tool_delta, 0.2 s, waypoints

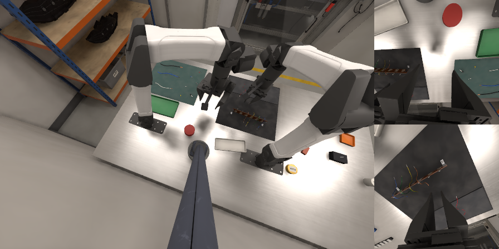R 303 540 331, -2 100 -3, -73 1 68, 20. L 94 481 289, 2 100 1, -83 1 56, 75. Camera 617, 0 93 36, 100 0 0

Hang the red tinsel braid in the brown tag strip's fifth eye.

R418554542499494528500 L500500500
